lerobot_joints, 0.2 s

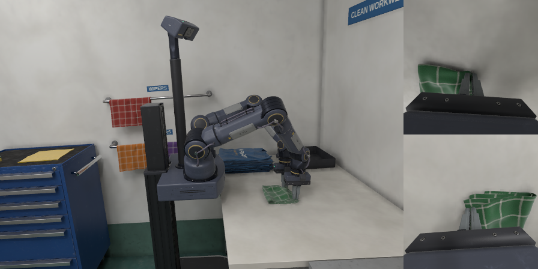R joints 6 63 15 88 -45 43 -51, 508 -112 816, -4 8 -100, -100 -1 4, 2. L joints 4 71 28 85 -59 50 -30, 496 24 814, -4 -9 -100, 100 5 -5, 6. Torso joints 578. Base. Camera 119 -1312 1420, -3 97 -22, 100 2 -7
{"right_j1.pos": 5.9, "right_j2.pos": 63.1, "right_j3.pos": 15.4, "right_j4.pos": 87.5, "right_j5.pos": -45.3, "right_j6.pos": 43.1, "right_j7.pos": -51.2, "right_grip.pos": 2, "left_j1.pos": 4.0, "left_j2.pos": 71.0, "left_j3.pos": 28.3, "left_j4.pos": 85.2, "left_j5.pos": -59.4, "left_j6.pos": 49.8, "left_j7.pos": -30.4, "left_grip.pos": 5, "t1.pos": 578.2, "forward.pos": 0.0, "left.pos": 0.0, "turn_left.pos": 0.0}

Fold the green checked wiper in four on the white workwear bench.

{"right_j1.pos": 6.0, "right_j2.pos": 63.4, "right_j3.pos": 15.3, "right_j4.pos": 87.5, "right_j5.pos": -45.3, "right_j6.pos": 43.1, "right_j7.pos": -51.3, "right_grip.pos": 2, "left_j1.pos": 4.1, "left_j2.pos": 71.2, "left_j3.pos": 28.2, "left_j4.pos": 85.3, "left_j5.pos": -59.4, "left_j6.pos": 49.7, "left_j7.pos": -30.4, "left_grip.pos": 6, "t1.pos": 577.8, "forward.pos": -0.2, "left.pos": 0.1, "turn_left.pos": 0.0}
